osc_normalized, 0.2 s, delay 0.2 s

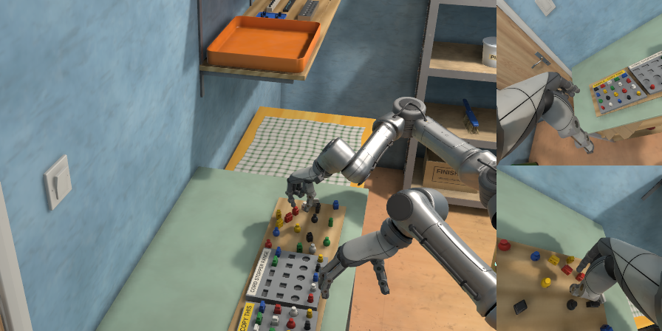R 624 -366 69, -1 1 -100, 80 -60 -2, 17, tips 15 28 134, 17 74 136, 6 47 80, -11 43 71. L 549 245 279, 0 0 -100, -100 0 0, 104, tips 9 10 133, 25 -112 135, 6 -113 135, -11 -113 131. Base. Camera 751 1284 1164, 2 -86 -50, -100 -2 1

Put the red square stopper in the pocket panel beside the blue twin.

[0.005, -0.033, -0.012, 0.002, 0.000, -0.014, 0.69, 0.000, 0.000, 0.000, 0.000, 0.000, 0.000, 0.000, 0.000, 0.000, 0.000, 0.000, 0.000, 0.000, 0.000, 0.000, 0.000, 0.000, 0.000, -1.00, 0.000, 0.000, 0.000, 0.000, 0.000, 0.000, 0.000, 0.000, 0.000, 0.000, 0.000, 0.000, 0.000, 0.000, 0.000]
